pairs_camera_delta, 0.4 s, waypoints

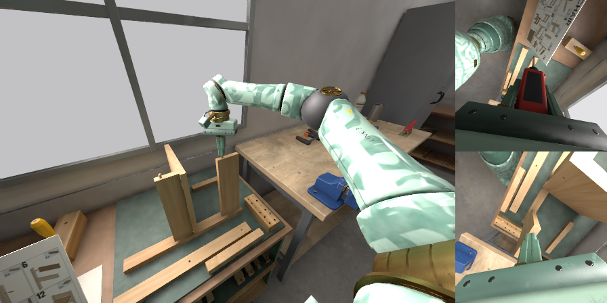R -22 2 556, 3 90 44, -97 -8 24, 0. L -443 55 158, 20 71 67, -68 -39 62, 42. Base. Head -31 32. Camera 657, 0 -85 -53

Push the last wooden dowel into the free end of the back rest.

R: position x=+1 y=+5 z=+5 rotation rx=-0.5 ry=+0.3 rz=-0.3 grip=+1 | L: position x=+1 y=-2 z=+1 rotation rx=-0.1 ry=+0.0 rz=+0.0 grip=-10 | base forward=+0 left=+0 turn_left=+0.0
